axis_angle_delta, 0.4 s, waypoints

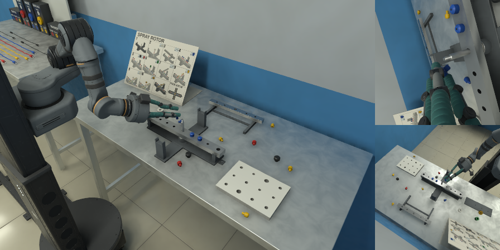R 387 -388 144, 84 -36 -40, -53 -42 -74, 21. Base. Camera -277 -1011 777, 61 51 -61, 64 -77 -1

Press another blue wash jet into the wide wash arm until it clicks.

position: -0.4 0.0 -2.8; rotation: 0.63 -0.74 -0.22 34.3; gripper: 0.9
base: 0.0 0.0 0.0
